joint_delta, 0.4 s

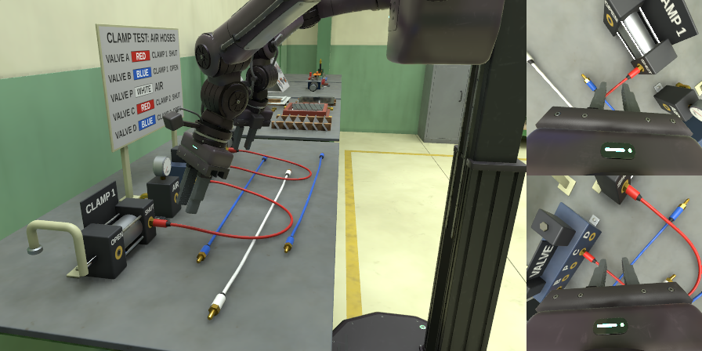R joints 82 17 -107 88 -74 -29 32, 510 -75 94, 32 -17 -93, -73 -67 -13, 28. L joints 86 61 -113 100 -54 -27 -6, 509 352 92, 32 18 -93, 74 -66 13, 28. Torso joints 811. Base. Camera 241 1004 382, 18 -93 -32, -98 -19 0

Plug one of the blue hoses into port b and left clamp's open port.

R576519379505488644738500 L474412536438330512821500
